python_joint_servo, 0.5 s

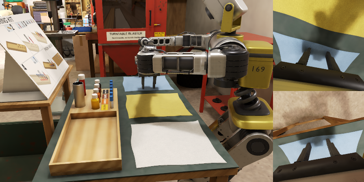R joints 75 58 -76 88 -93 90 -82, 474 -325 16, -3 8 -100, -93 -36 0, 51. L joints 86 -3 -92 80 -97 78 15, 406 -133 16, 6 -16 -99, 94 35 0, 50. Torso joints 307. Base. Camera 179 997 453, 24 -90 -37, -97 -25 -1
right.servo_j([1.312, 1.013, -1.326, 1.538, -1.618, 1.577, -1.431])
right.gripper.move(0.051)
left.servo_j([1.493, -0.060, -1.612, 1.405, -1.684, 1.355, 0.265])
left.gripper.move(0.050)
torso.move(0.307)
base.move(0.000, 0.000, 0.000)

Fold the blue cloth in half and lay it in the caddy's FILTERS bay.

right.servo_j([1.302, 1.011, -1.329, 1.533, -1.623, 1.565, -1.434])
right.gripper.move(0.050)
left.servo_j([1.485, -0.063, -1.619, 1.397, -1.689, 1.349, 0.261])
